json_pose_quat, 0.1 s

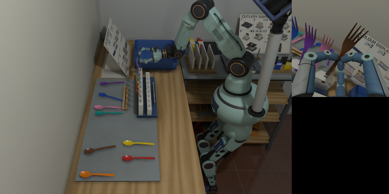R 565 -199 1049, 98 12 -15, 12 -99 -2, 6, tips 0 -14 132, 7 6 130, -7 6 130. Base. Camera 531 1266 1973, -1 -76 -65, -100 0 2
{"arm": {"position": [0.565, -0.199, 1.049], "rotation": [0.048, -0.758, -0.041, -0.650], "gripper": 0.006, "thumb": [0.000, -0.014, 0.132], "index": [0.007, 0.006, 0.130], "middle": [-0.007, 0.006, 0.130]}, "base": [0.000, 0.000, 0.000]}

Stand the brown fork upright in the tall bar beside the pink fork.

{"arm": {"position": [0.565, -0.199, 1.047], "rotation": [0.048, -0.758, -0.041, -0.649], "gripper": 0.000, "thumb": [0.000, -0.009, 0.129], "index": [0.005, 0.003, 0.128], "middle": [-0.005, 0.002, 0.128]}}
